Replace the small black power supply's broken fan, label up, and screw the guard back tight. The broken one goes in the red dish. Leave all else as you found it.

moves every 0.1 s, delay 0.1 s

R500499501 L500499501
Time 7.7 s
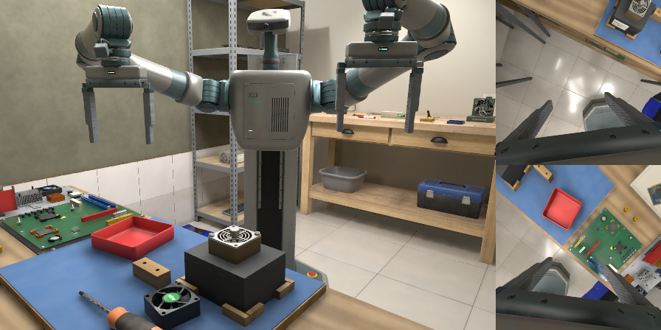C512 R427537463500600500401500512128e387481538 L568526437500600500401500512128e624471501

B502501499
B506504496
B513508491
B520512486
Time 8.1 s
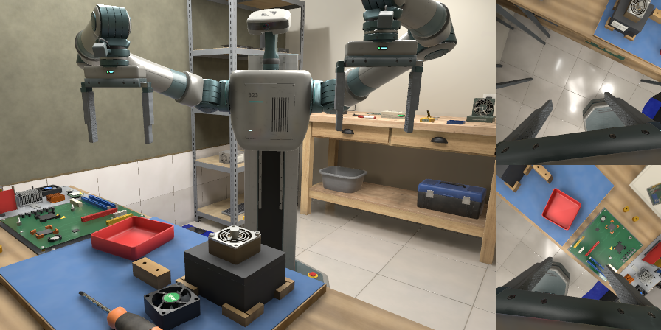C512 R426536462500600500401500513128e387481537 L567525434500600500401500513128e623471496

B526516483
B532520479
B537523475
B541525472
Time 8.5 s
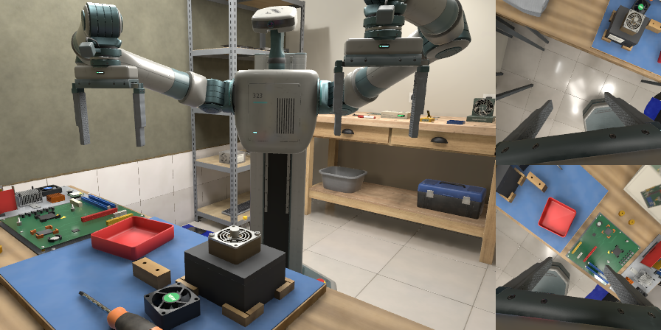C512 R423537454500600500402500520128e389481531 L562526416500600500402500520128e622471476

B545527470
B549529468
B552530465
B554532464
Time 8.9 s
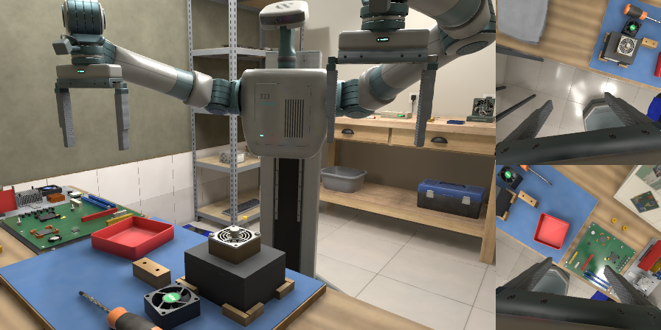C512 R417537442500600500404500529128e391481522 L552526391500600500404500529128e617471444

B555533463
B555533463
B555532464
B554531465
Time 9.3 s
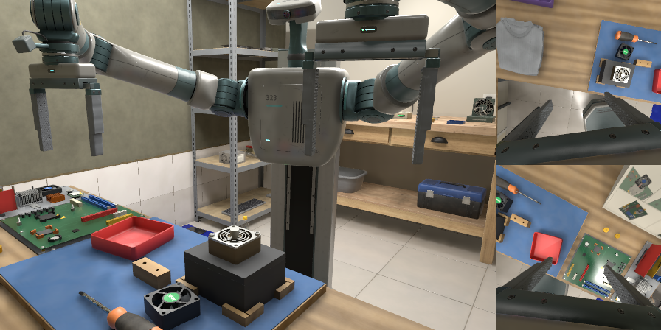C512 R409537429500600500408500540128e392481512 L537526363500600500408500540128e608471409

B552530465
B548529467
B545527470
B541524473
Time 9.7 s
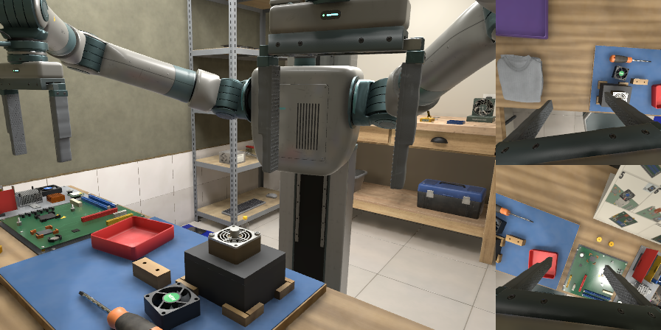C512 R400537418500600500413500549128e392481503 L521526340500600500413500549128e596471378

B536522476
B530519479
B525515483
B519511487
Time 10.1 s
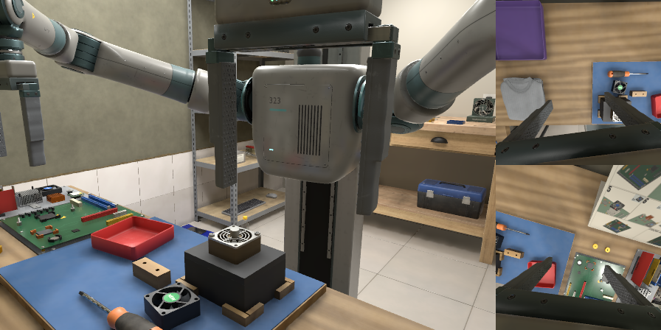C512 R394537412500600500416500555128e392481497 L510526326500600500416500555128e587471359

B512508492
B505504496
hold
hold
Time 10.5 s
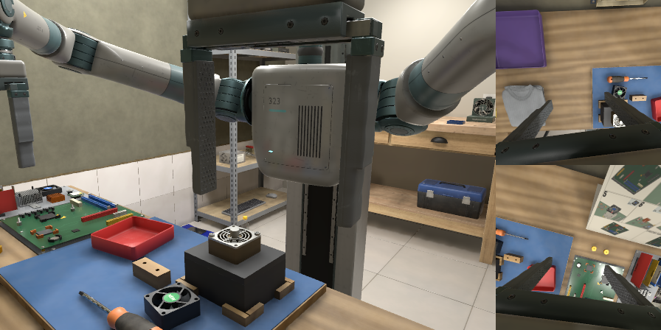C512 R393536411500600500417500556128e391481496 L507526323500600500417500556128e585471355

hold
hold
hold
hold
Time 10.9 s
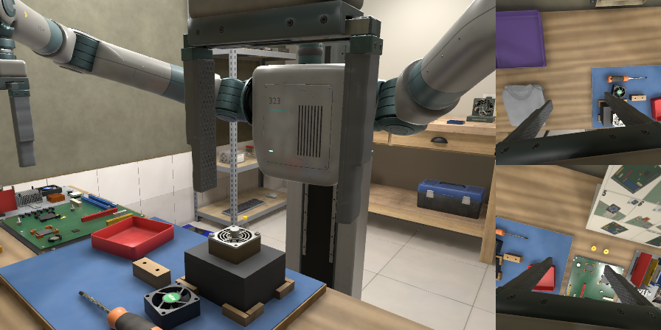C512 R393537411500600500417500556128e392481496 L507526323500600500417500556128e585471355

hold
hold
hold
hold
R513501490500509500460 L499495504500513504460
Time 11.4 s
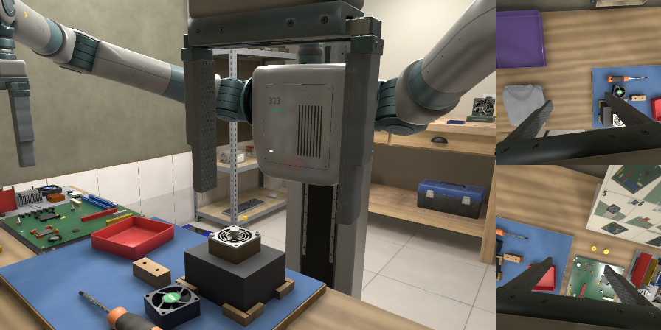C512 R393537411500600500417500556128e392481496 L507526323500600500417500556128e585471355

R527504479500518500460 L497489507499528507460
R541506468500527500460 L496484510499542511460
R548508462500533500460 L495482511499549513461e517508497
R551509459500536500471 L494480514499553515500e515510496
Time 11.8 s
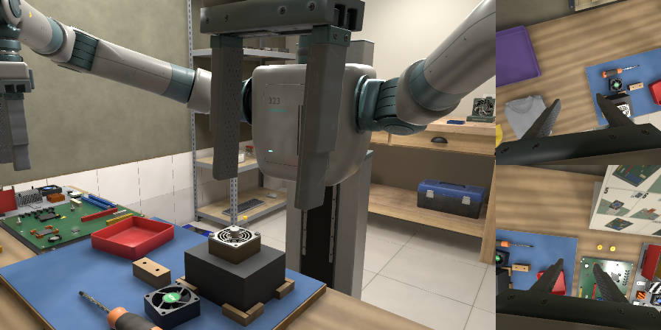C512 R402538403500600500433500574056e395479485 L505522325491600501443494582072e591473354

R552509458500536500500e524492453 L493479515498555515500e511511496
R552509459499536500500e526492453 L493479516498555515500e505513495
R552509459499536500500e529493453 L494480516498555515500e500513495
R551509459499537500500 L495481516498555515500e494513495
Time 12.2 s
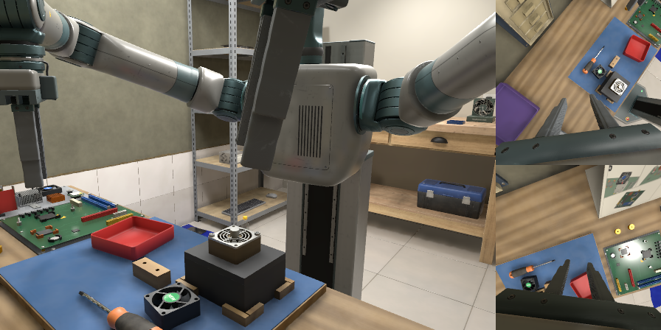C512 R421542388500600501472499596042e404476469 L502515330476597511509491599056e594477352

R551509459499537500500 L495481516497555516500e490514495
R551509459499536500500 L494483516492553519500e497514495
R551509459499536500500 L493483516487551523500e505515495
R551510460499537500500 L494484515483550526500e511517495
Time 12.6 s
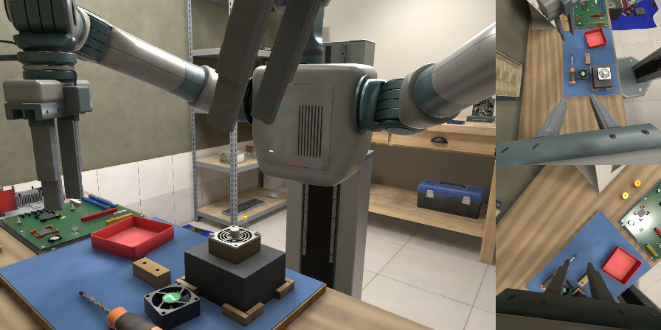C512 R439546372500600500517500598042e418474452 L500509336468592524570506572056e594482351

R550512461499537500500 L494484515482549527500e510519495
R544521465499533500500 L493485515482549527500e506521495
R535531471499525500500 L493486516483549527500e501520495
R521542483499515500500 L493486517483549527500
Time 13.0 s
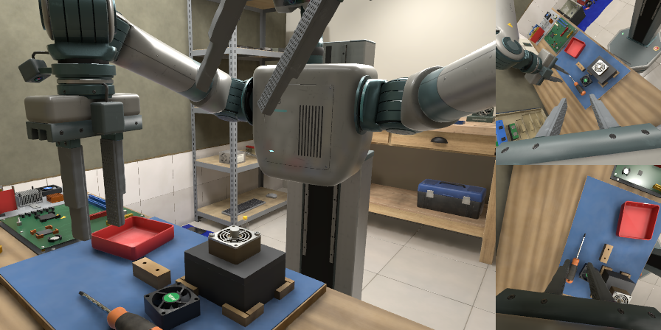C512 R457552358499600501557500582042e432477438 L498503340454584529589544514056e598488349

R509546493 L494486517483548526500
R502540499 L495489515486539521500
R500529501 L496492511490528515500
R500516502 L499495507495516509500
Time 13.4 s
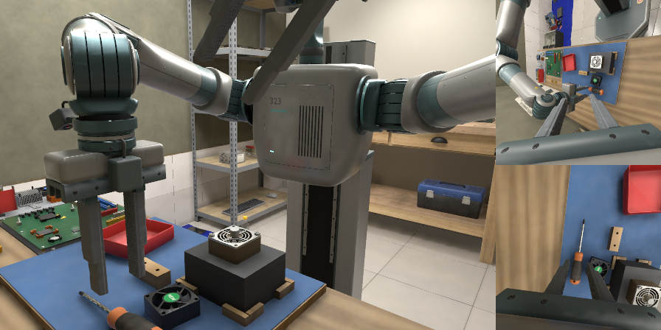C512 R461567355499600500565500576042e433485434 L496499345449576540565565460056e595494348

L500497504498507504500
hold
hold
hold
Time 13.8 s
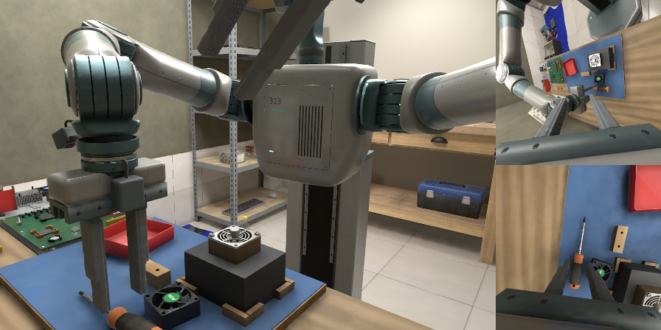C512 R461570355499600500564500576042e433486434 L496499346449575543557567452056e595495348

hold
hold
R500498502
L500498503
R499498502
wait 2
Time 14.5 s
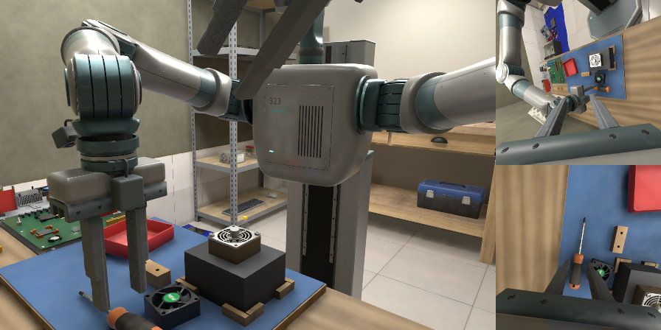C512 R461570355499600500564500576042e432486434 L496498347449575543557566452056e595495348

R500499502
hold
R500502502
R499510501500501499500
R499517501
R499520500
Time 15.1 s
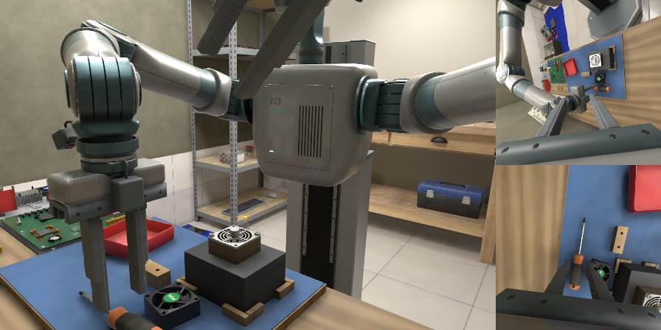C512 R461572355500600500565500576042e432488434 L496498347449575543557566452056e595495348

R499518500
R500518501
R500514502
R500508502
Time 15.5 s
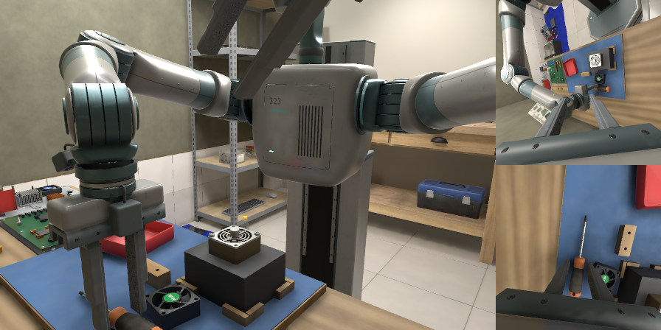C512 R460579355500600500565500576042e432492433 L496498347449575543557566452056e595495348

hold
hold
hold
R500499501500500500460
R500499501500500500460
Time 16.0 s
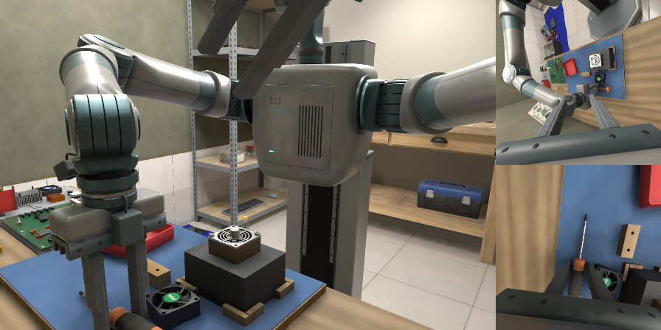C512 R460581355500600500565500576042e432493433 L496498347449575543557566452056e595495348

R500499501500500500460
hold
R500492502
R500476502
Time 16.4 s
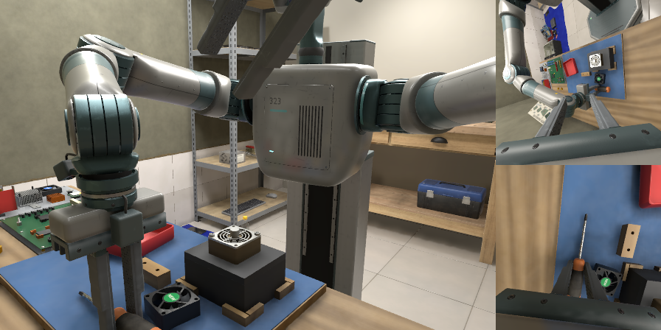C512 R460580355500600500565500576027e432492433 L496498347449575543557566452056e595495348

R501461503498500499500
R504452507496500495500
R507455510492500491500e477480524 L498501504
R509461511488500486500e466486533 L493508507
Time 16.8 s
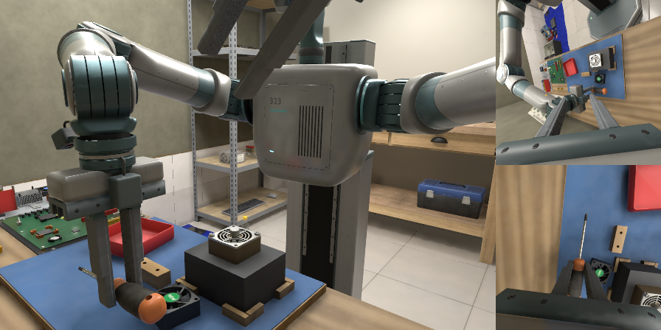C512 R462566356505600495565500576027e428484438 L496498347449575543557567452056e595495348

R510466512485500482500e459495538 L488515511
R511467514484499480500 L485521514
R512467515484499480500 L483524515e495512498
R512466515484499480500 L483525516
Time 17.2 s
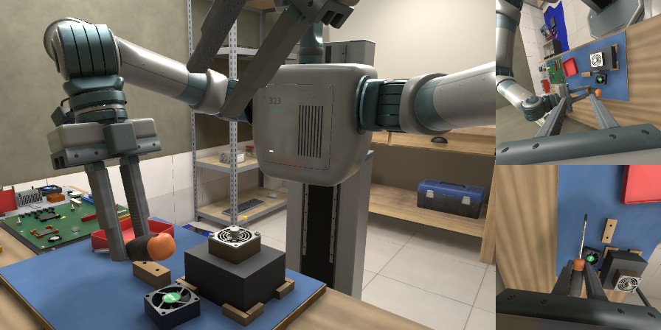C512 R465554360527593477565500576027e412483454 L491505351449575543557566452056e594499347

R513466515484500480500 L483525516
R512465515483500480500 L483525516
R510468514485500482500 L484523514
R508475512488499486500 L488518511
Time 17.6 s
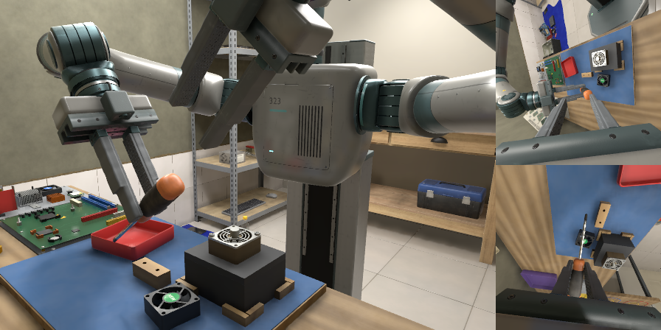C512 R470542365548578459565500576027e399489469 L485515356449575543557566452056e592503346

R506483508492499491500 L492510508
L497505504
hold
hold
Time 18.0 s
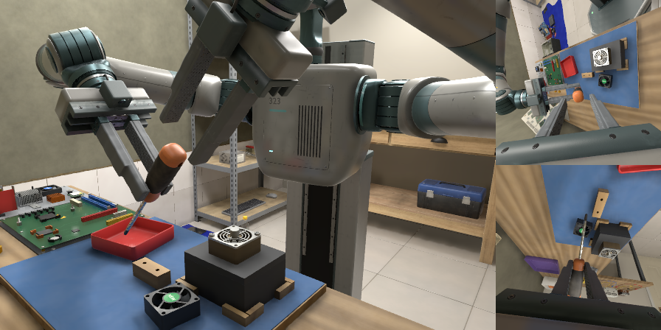C512 R471538367554571454564501577027e396492474 L483518358449575543557566452056e591505346

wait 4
R501499501 L501499501
hold
hold
hold
L496505505
L491513509e496506500
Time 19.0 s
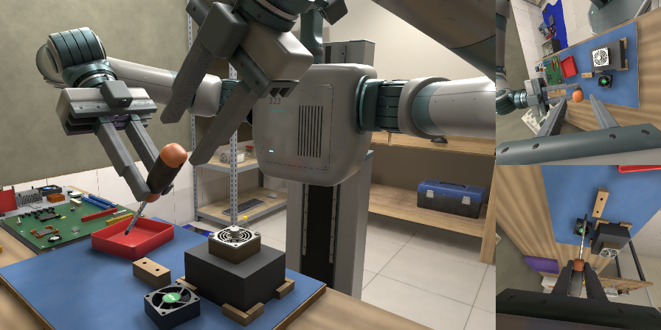C512 R471538367554571454564500577027e396492474 L483518357449575543557566452056e591506346

L486520513
L483524515
L482525516
L482526516
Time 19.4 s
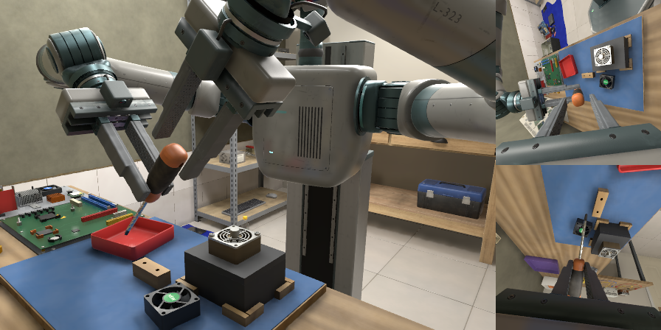C512 R471538367554571454564500577027e396493474 L477525362449575543557566452056e588509346

L486520513
L490514511
L495507506
hold
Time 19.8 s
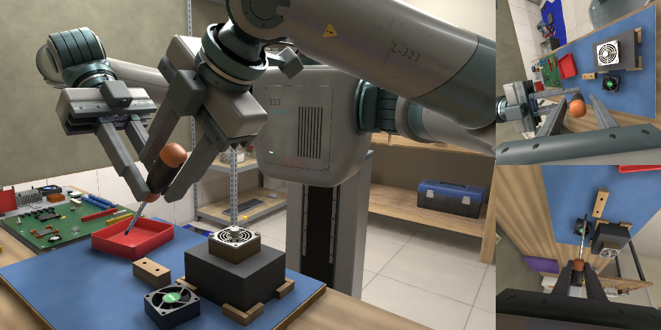C512 R471538367554571454564500577027e396492474 L472533366449575543557566452056e585513346

hold
hold
L501499501500500501460
L501499501500500500460
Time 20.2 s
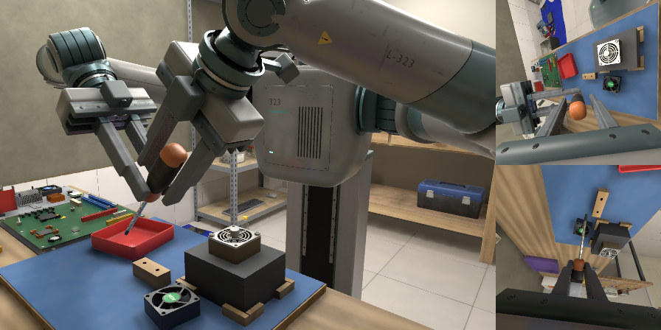C512 R471538367554571454564500577027e396492474 L472533366449575543557567452052e586513346

L501499501500500500460
L501499501500500500471
R500499501500500500500
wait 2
R500499501500500500523
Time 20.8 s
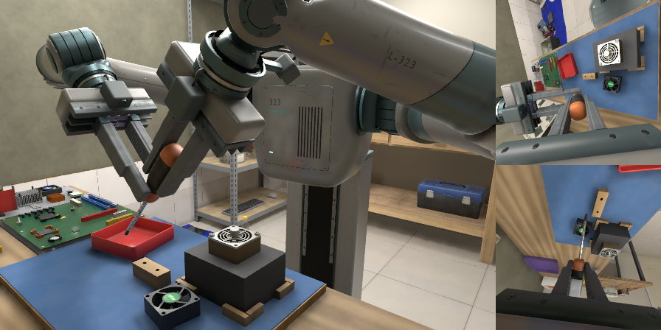C512 R471538367554571455564500577027e396493474 L472533366449574543557567452029e586513346

hold
hold
hold
R497493505e498497504
R489483512e495493513
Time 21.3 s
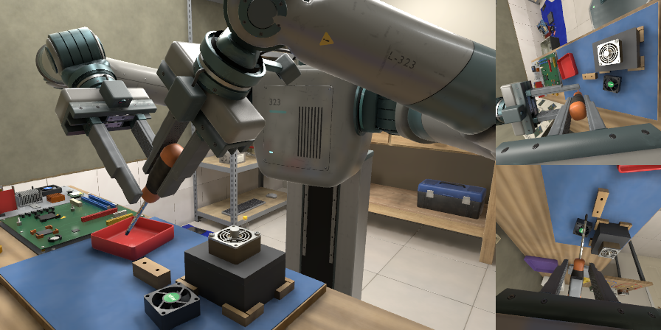C512 R471538367554571455564500577050e396492474 L472533366449575543557567452029e586513346

R482477521499497502500 L505494499
R480480529499491505500 L513485495499501499500
R483489531499483510500 L517477494495505497500
R489497529499474515500 L515474499489512493500e485468503
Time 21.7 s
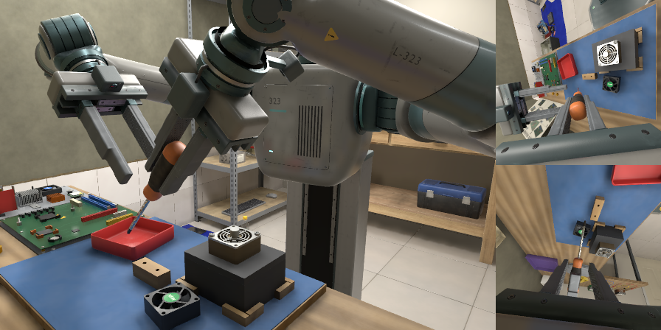C512 R465532375554573457559503581050e393490481 L475530365450575543557566451029e587510346

R493504527499469518500 L511475505483518490500
R494508527499466519500e508494484 L510477510480520489500
R493510528499466520500 L511479514479521489500
R493510528499466521500 L514481516480520489500
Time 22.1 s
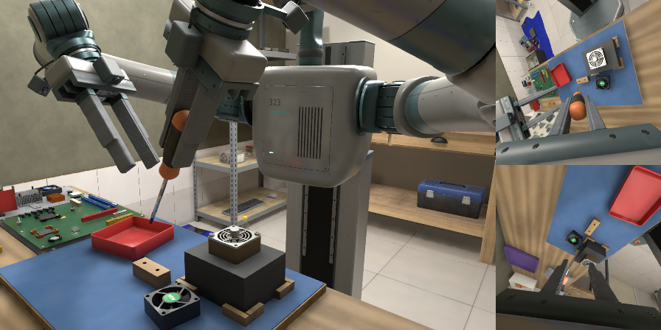C512 R461533384550583476523514596050e395488478 L479522366468588535551547428029e577495348

R493511528499466521500 L515484518480520488500
R492511528499466520500 L515485519480520488500e475466513
R491511527499466520500 L513488521480521488500e479457517
R491510527499466520500 L511492523480521489500e483452520
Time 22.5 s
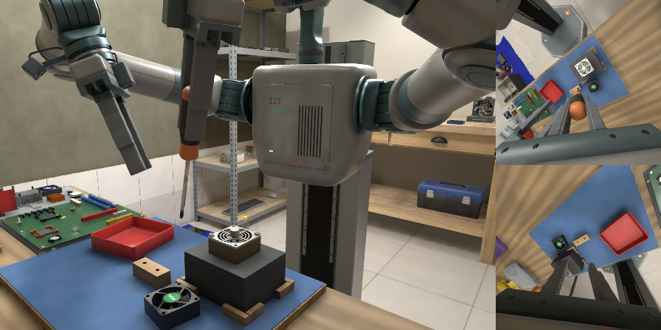C512 R459537394534594492477516596050e398485474 L484517373488598517534520408029e569482353

R491510526498466520500 L511500520484517491500e489461517
R491510526498466520500 L512509512491510495500e498483507
R492509522499470518500 L510516504
R494506515500477514500 L507516500
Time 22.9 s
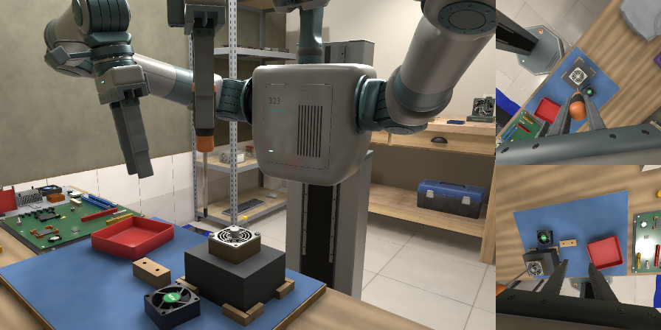C512 R455541404511599499436508576050e400482473 L488518379500600500517500401029e567473357

R497503509500486509500 L503511500
R498501506500493505500
hold
hold
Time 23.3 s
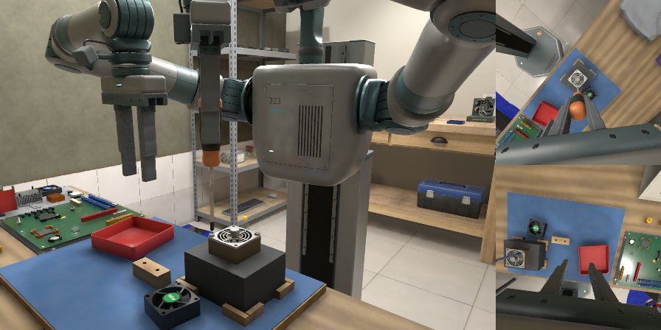C512 R453543407500600500423500564050e400481473 L489522378500600501517501401029e568475356

hold
R501499500
hold
hold
hold
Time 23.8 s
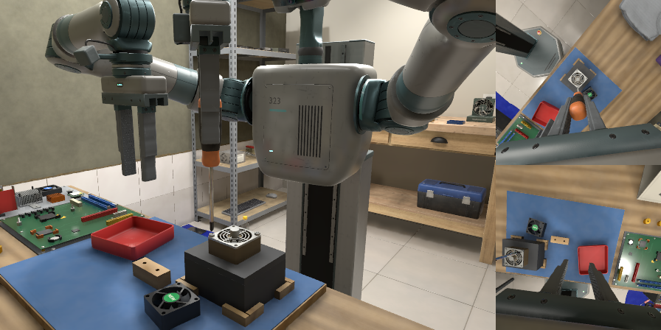C512 R453543407500600500423500564050e400481473 L489521379500600501517501401029e568475356

R502499500
hold
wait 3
L500501501
L500502501
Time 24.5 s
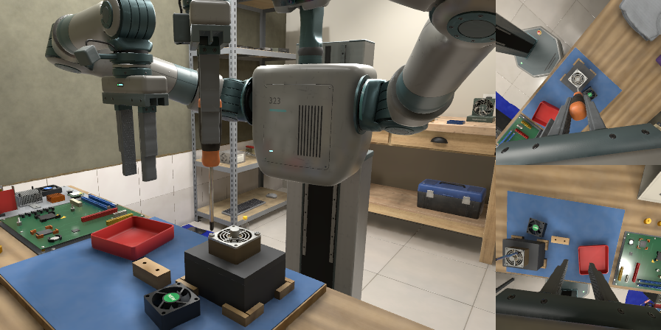C512 R454543407500600500423500564050e400481472 L489521378500600501517501401029e568475356

hold
L500501501
L500503501
L501506501499496500500
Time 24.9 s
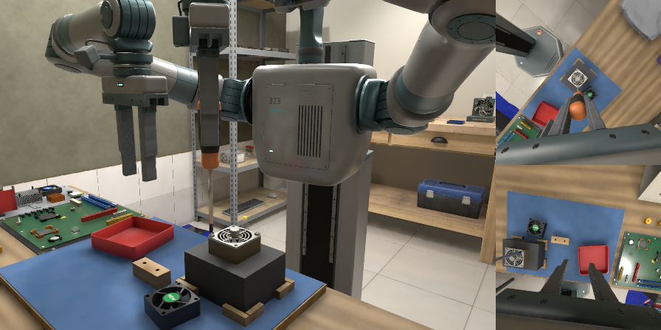C512 R454543407500600500423500564050e400481472 L488523379500600501517501401029e568475355

L501505501499475500500e504484506
R500499501 L500504501500451500500e508475509
L500504500500435500500e507474510
L501504500500430500500e505480509
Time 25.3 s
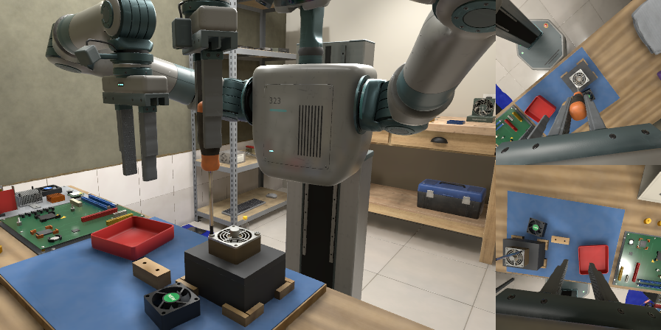C512 R454543407500600500423500564050e400481472 L488523379500600500552500415029e570468358

L501503500500432500500e504482508
L501503500500436500500
L501503501500436500500
L501503501500433500500
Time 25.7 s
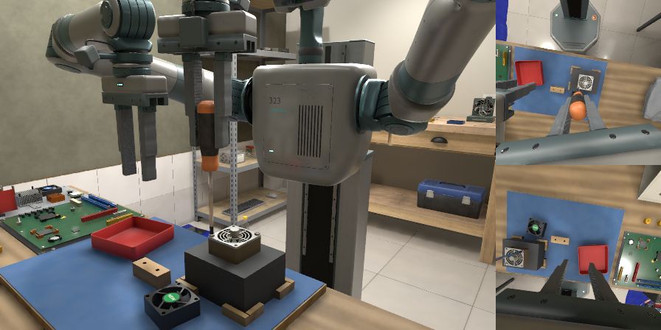C512 R454543407500600500423500564050e400481472 L488523378500600500598500481029e571462361

L501503501500430500500
L501503501500429500500e502482511
L500503501500428500500
L500503501500428500500e500477516
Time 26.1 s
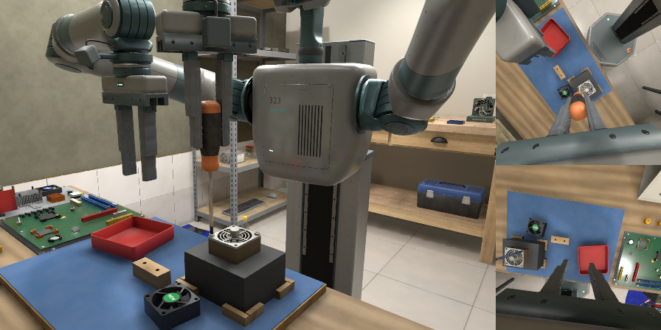C512 R454543407500600500423500564050e400481472 L489523378500600500578500562029e573455365

L500503501500428500500
L500503501500428500500e499477518
L500503501500428500500
L500503502499428500500e497475521
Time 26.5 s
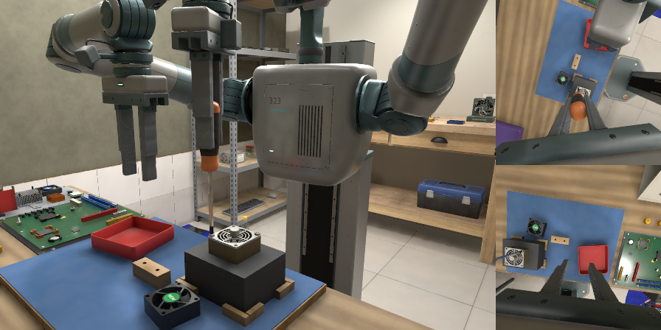C512 R454543407500600500423500564050e400481472 L489523379501600500500500600029e573446372

L500503501499427501500e496475523
L500503501499427501500e495474526
L500503501500428501500
L500503501500428501500e491476529
